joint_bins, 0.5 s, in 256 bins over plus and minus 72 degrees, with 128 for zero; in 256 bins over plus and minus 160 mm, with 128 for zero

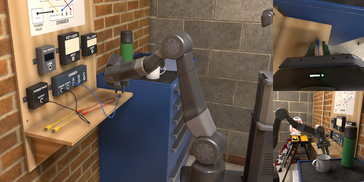R joints 22 29 81 -38 58 80, 517 -369 42, 5 -58 -81, -100 -8 0, 24. Torso joints 278. Base. Camera 188 1148 589, 15 -93 -33, -99 -16 1

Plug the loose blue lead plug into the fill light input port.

129 130 130 126 124 130 57 128 128 128 128
